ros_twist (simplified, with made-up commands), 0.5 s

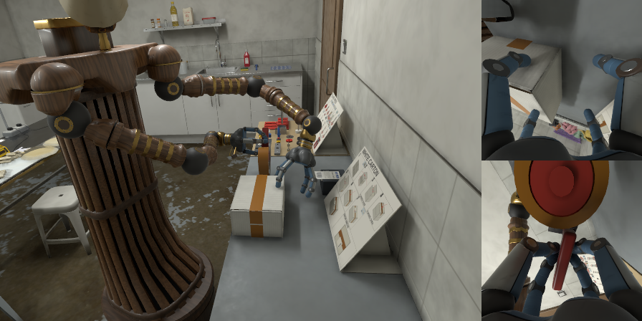R 436 494 959, 96 29 -3, -28 90 -34, 17, tips 0 -16 175, 24 10 175, 10 20 173, -10 -8 172. L 649 296 849, -13 -52 -84, 31 79 -53, 161, tips 0 89 179, 90 0 179, 0 -91 179, -90 1 179. Base. Camera 1067 -781 1544, -47 77 -43, 87 49 -7

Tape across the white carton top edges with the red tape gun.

right_twist: {linear: {x: 0.065, y: -0.176, z: 0.176}, angular: {x: 0.92, y: 0.39, z: 0.04}}
right_gripper: {position: 0.001}
right_thumb: {thumb_x: -0.002, thumb_y: 0.002, thumb_z: -0.001}
right_index: {index_x: 0.001, index_y: -0.007, index_z: -0.001}
right_middle: {middle_x: 0.002, middle_y: 0.001, middle_z: 0.000}
right_ring: {ring_x: 0.000, ring_y: 0.009, ring_z: -0.004}
left_twist: {linear: {x: 0.000, y: -0.001, z: -0.005}, angular: {x: 0.00, y: 0.00, z: 0.00}}
left_gripper: {position: 0.146}
left_thumb: {thumb_x: 0.000, thumb_y: 0.000, thumb_z: 0.000}
left_index: {index_x: 0.000, index_y: 0.000, index_z: 0.000}
left_middle: {middle_x: 0.000, middle_y: 0.000, middle_z: 0.000}
left_ring: {ring_x: 0.000, ring_y: 0.000, ring_z: 0.000}
cmd_vel: {linear: {x: 0.000, y: 0.000}, angular: {z: 0.000}}
